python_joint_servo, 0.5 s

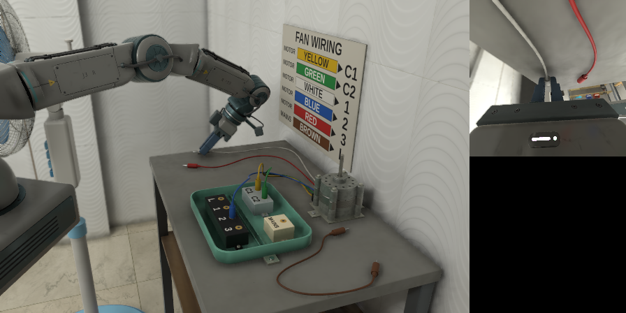R joints 29 78 -10 39 34 96 33, 616 -247 23, -18 61 -77, -96 -27 1, 11. Torso joints 552. Base. Camera -452 -597 491, 89 22 -40, 24 -97 0
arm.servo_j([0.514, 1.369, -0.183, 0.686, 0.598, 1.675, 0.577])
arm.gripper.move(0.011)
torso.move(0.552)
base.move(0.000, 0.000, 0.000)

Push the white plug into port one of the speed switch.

arm.servo_j([0.422, 0.967, -0.295, 1.211, 0.491, 1.385, 0.506])
arm.gripper.move(0.000)
